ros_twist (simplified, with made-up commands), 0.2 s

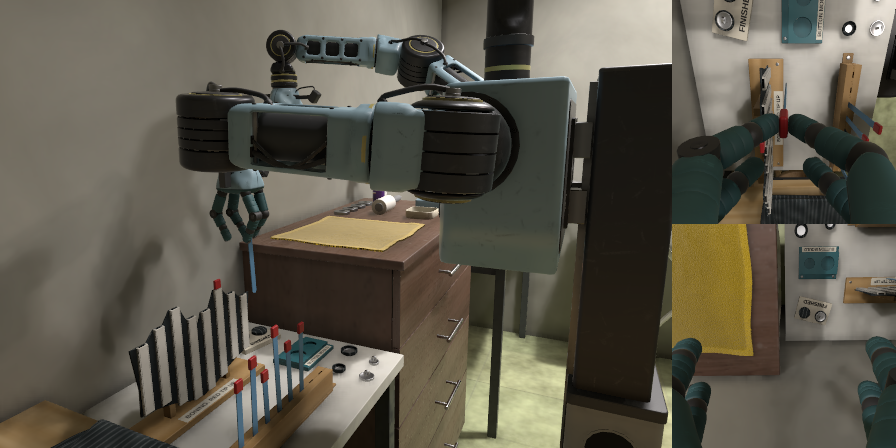R 565 -217 393, 0 0 -100, 0 100 0, 112, tips 19 -66 131, 19 66 131, -19 66 131, -19 -66 131. L 516 20 248, -1 0 -100, -100 1 1, 3, tips 19 9 130, 19 -10 131, -19 -23 131, -19 23 131. Base. Camera -53 731 449, 45 -87 -21, -89 -46 -2

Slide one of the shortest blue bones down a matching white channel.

right_twist: {linear: {x: 0.001, y: -0.002, z: 0.000}, angular: {x: 0.00, y: 0.00, z: 0.00}}
right_gripper: {position: 0.112}
right_thumb: {thumb_x: 0.000, thumb_y: 0.000, thumb_z: 0.000}
right_index: {index_x: 0.000, index_y: 0.000, index_z: 0.000}
right_middle: {middle_x: 0.000, middle_y: 0.000, middle_z: 0.000}
right_ring: {ring_x: 0.000, ring_y: 0.000, ring_z: 0.000}
left_twist: {linear: {x: 0.045, y: 0.000, z: -0.003}, angular: {x: 0.00, y: 0.00, z: 0.00}}
left_gripper: {position: 0.000}
left_thumb: {thumb_x: 0.000, thumb_y: 0.000, thumb_z: 0.000}
left_index: {index_x: 0.000, index_y: 0.000, index_z: 0.000}
left_middle: {middle_x: 0.000, middle_y: 0.000, middle_z: 0.000}
left_ring: {ring_x: 0.000, ring_y: 0.000, ring_z: 0.000}
cmd_vel: {linear: {x: 0.000, y: 0.000}, angular: {z: 0.00}}
